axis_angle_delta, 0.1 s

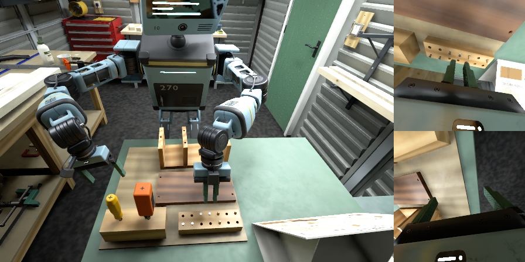R 610 -254 907, 0 27 -96, 0 -96 -27, 110. L 714 105 909, 38 0 -92, 0 100 0, 19. Base. Camera 1045 13 1461, -78 8 -63, 7 100 4

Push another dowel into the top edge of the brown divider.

right position: 0.0 0.0 0.0
left position: 4.0 2.3 -1.3; rotation: -0.03 -1.00 0.00 4.0
base: 0.0 0.0 0.0
